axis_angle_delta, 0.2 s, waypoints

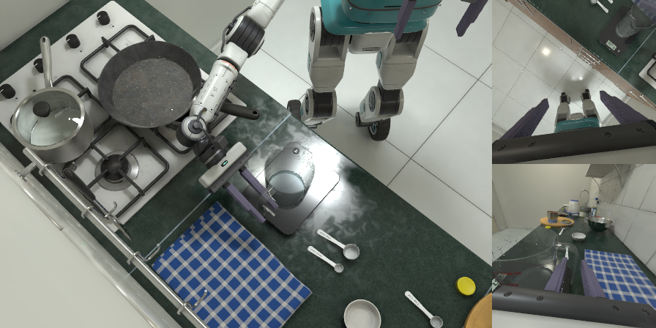R 695 -399 89, 66 65 -37, 69 -72 -4, 34. L 372 -26 326, 0 0 -100, 0 -100 0, 128. Camera 1049 -451 1158, -41 1 -91, 4 100 -1

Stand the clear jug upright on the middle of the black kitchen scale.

right position: -0.2 -0.2 0.1; rotation: -0.26 0.37 -0.89 0.3
